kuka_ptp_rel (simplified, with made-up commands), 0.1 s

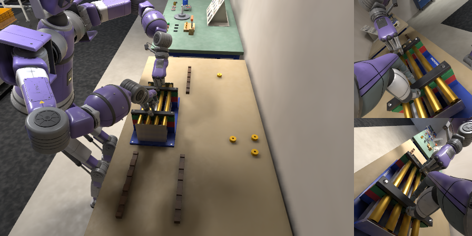R joints 100 60 -91 123 84 -41 -34, 424 -94 134, 26 4 -96, 2 100 5, 6, tips 16 32 124, 17 61 125, 7 45 63, -10 43 55. L joints 121 49 -113 111 114 -41 -48, 427 84 134, 3 0 -100, 5 100 0, 7, tips 17 -31 124, 16 -60 125, 7 -45 63, -10 -43 55. Torso joints 446. Base. Camera 592 -824 784, -6 73 -68, 100 8 0

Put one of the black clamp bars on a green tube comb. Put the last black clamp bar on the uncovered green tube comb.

R: PTP_REL {A1 -0.28, A2 -0.09, A3 -0.10, A4 -0.18, A5 -0.22, A6 0.22, A7 -0.10}
R: GRIP(0.0)
L: PTP_REL {A1 -0.31, A2 -0.07, A3 -0.03, A4 -0.14, A5 -0.15, A6 0.17, A7 -0.11}
L: GRIP(0.0)
